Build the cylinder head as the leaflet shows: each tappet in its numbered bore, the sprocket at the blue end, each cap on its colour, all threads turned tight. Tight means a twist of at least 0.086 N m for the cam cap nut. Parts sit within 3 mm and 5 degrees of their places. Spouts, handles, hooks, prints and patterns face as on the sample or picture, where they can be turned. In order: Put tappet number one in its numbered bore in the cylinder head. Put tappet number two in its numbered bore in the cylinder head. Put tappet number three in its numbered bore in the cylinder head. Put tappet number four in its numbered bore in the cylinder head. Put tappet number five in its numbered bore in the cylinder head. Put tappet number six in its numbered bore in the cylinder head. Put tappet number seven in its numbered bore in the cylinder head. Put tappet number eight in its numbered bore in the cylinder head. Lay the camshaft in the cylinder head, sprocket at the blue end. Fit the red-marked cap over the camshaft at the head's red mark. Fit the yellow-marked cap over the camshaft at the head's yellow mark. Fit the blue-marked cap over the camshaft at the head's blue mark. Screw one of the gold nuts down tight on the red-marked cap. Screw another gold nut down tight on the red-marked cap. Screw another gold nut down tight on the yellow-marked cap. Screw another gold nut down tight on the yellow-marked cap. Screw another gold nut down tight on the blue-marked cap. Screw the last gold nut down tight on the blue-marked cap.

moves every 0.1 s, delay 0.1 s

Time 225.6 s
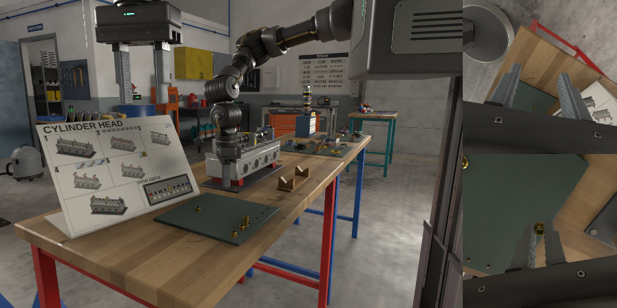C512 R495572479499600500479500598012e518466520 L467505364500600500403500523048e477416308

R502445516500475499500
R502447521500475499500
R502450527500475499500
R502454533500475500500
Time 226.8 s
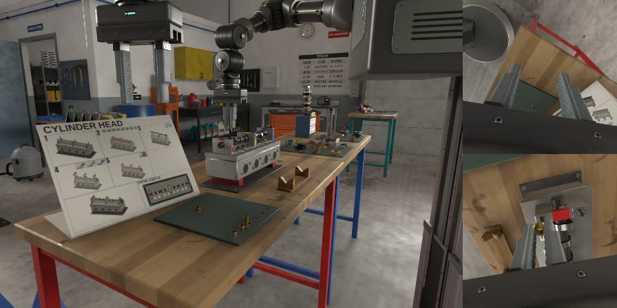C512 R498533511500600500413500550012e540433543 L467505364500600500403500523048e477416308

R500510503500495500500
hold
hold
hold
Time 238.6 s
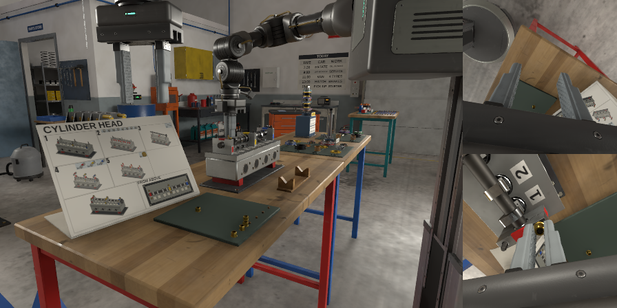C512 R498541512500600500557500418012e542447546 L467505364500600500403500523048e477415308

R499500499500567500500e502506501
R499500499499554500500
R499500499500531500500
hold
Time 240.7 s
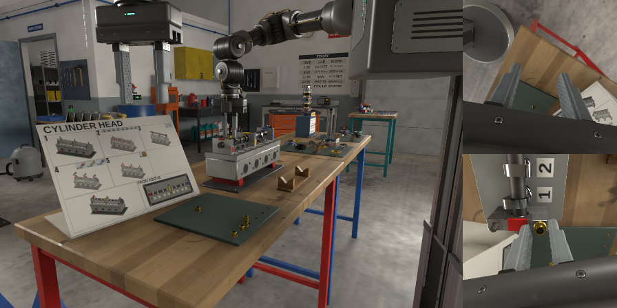C512 R498541512500600500598500480022e541445545 L467505364500600500403500523048e477416308

R500499499500434500500e496491496
R500500500500433501500
R501500501500434501500
R501500500500434500500e497491497
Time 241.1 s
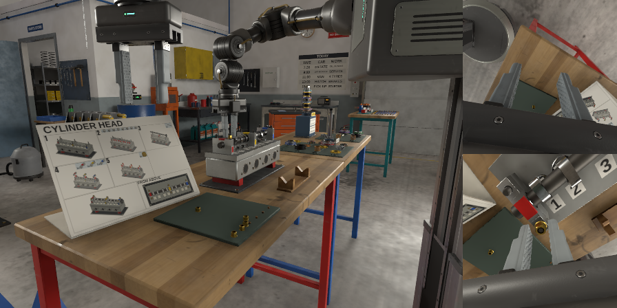C512 R497541512500600500578500563022e540441544 L467505364500600500403500523048e477416308

R500500500500434500500
R499500500500433500500e498495498
R500500500500433500500
R500499500500434501500
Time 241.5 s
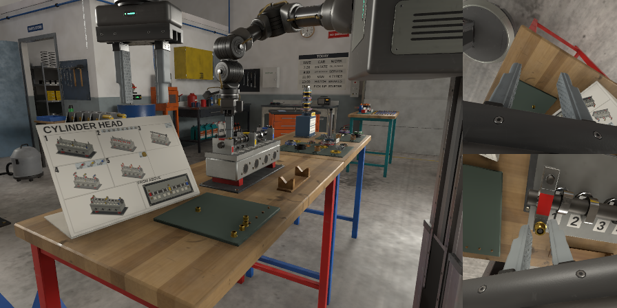C512 R498541512500600500502500600022e539439543 L467505364500600500403500523048e477416308

R500499500500434501500e501501501
R501500500500435500500
R501501500500434500500
R500500500500434500500e500501500
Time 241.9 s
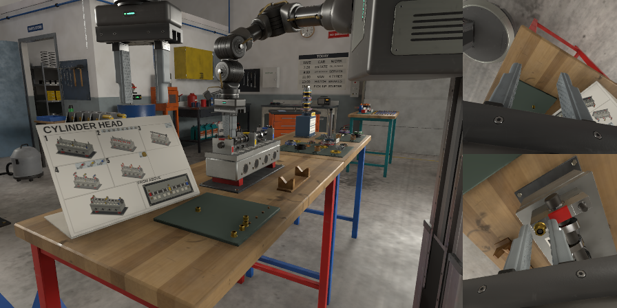C512 R498541512500600500425500566022e539439543 L467505364500600500403500523048e477416308

R500500500500433500500e501504501
R500500500500447500500
R500500500500470500500
R500500500500490500500
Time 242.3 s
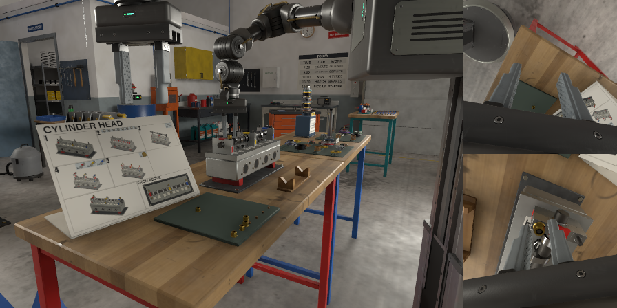C512 R498541512500600500401500489022e539439543 L467505364500600500403500523048e477416308

hold
hold
R500499500500500500478
hold
hold
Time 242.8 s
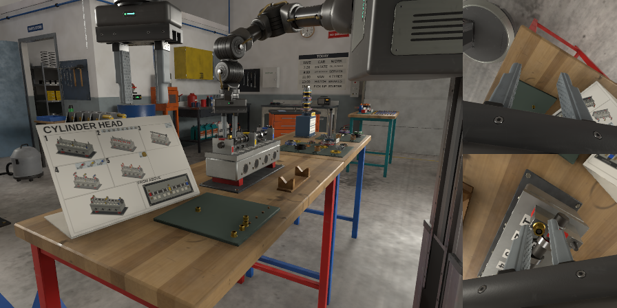C512 R498541512500600500402500480022e539439543 L467505364500600500403500523048e477416308

R501500500
hold
hold
R499500500500504500500
R499500500500525500500
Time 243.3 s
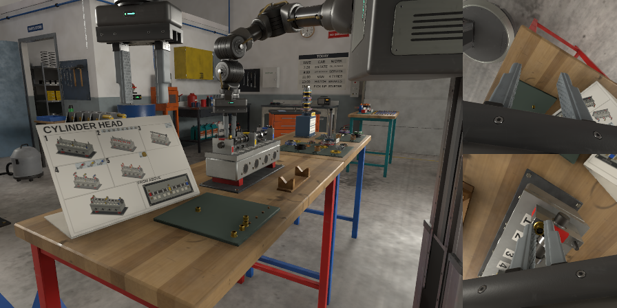C512 R498541512500600500402500480012e539439543 L467505364500600500403500523048e477416308

R499500500500548500500
R500500500500563500500
R500500500500566500500
R500500500500566500500e502507502
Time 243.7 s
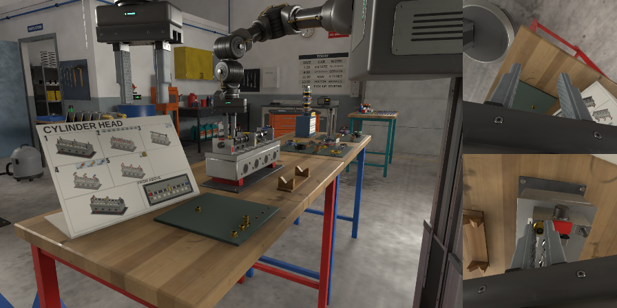C512 R498541512500600500405500530012e540441544 L467505364500600500403500523048e477416308

R500500499500567500500
R500500499500566500500
R500500499500566500500
R500500499500567500500
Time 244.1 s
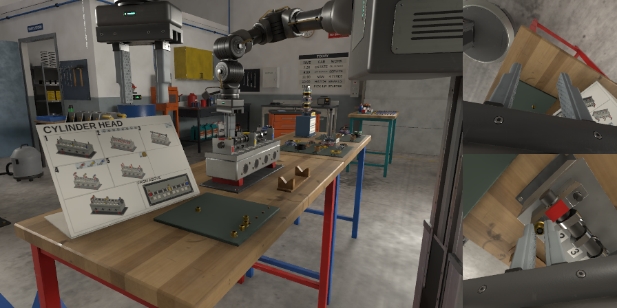C512 R498541512500600500461500592012e541444545 L467505364500600500403500523048e477416308

R500500499500567500500e502506502
R500500499500567500500
R500500499500566500500
R500500499500567500500
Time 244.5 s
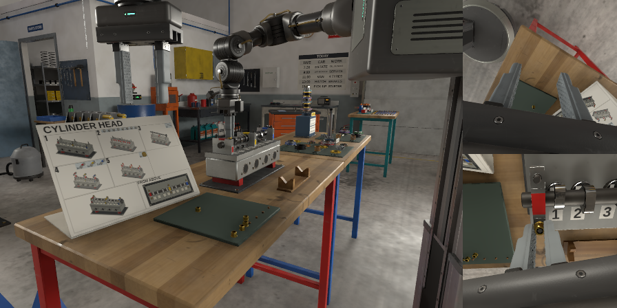C512 R498541512500600500546500589012e542447545 L467505364500600500403500523048e477416308

R500500499500566500500e499498500
R500500499500566500500
R500500499500567500500e499498500
R500500499500567500500
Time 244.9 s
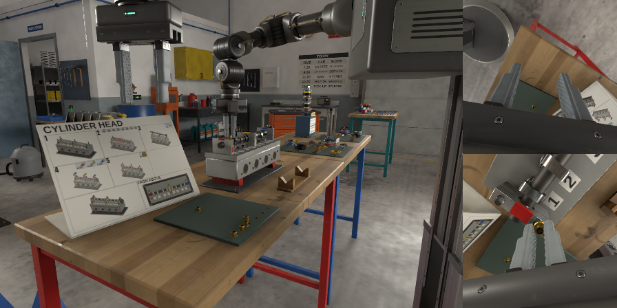C512 R498541512500600500598500522012e542448546 L467505364500600500403500523048e477415308

R499500499499566500500e500496500
R499500499499566500500
R499500499500566500500
R499500499500567500500e500504501
